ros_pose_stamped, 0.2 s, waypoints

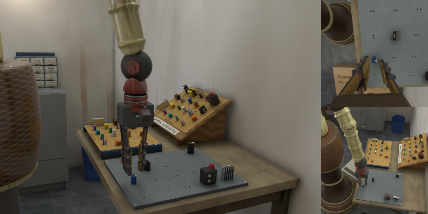R 331 -371 58, 0 1 -100, 95 -31 0, 27. Camera -152 -984 412, 67 71 -23, 73 -68 4
pose: {position: {x: 0.3313, y: -0.3707, z: 0.0579}, orientation: {x: -0.809, y: -0.587, z: -0.004, w: 0.003}}
gripper: {position: 0.0270}

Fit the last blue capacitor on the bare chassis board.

pose: {position: {x: 0.3313, y: -0.3703, z: 0.0552}, orientation: {x: -0.809, y: -0.587, z: 0.001, w: 0.000}}
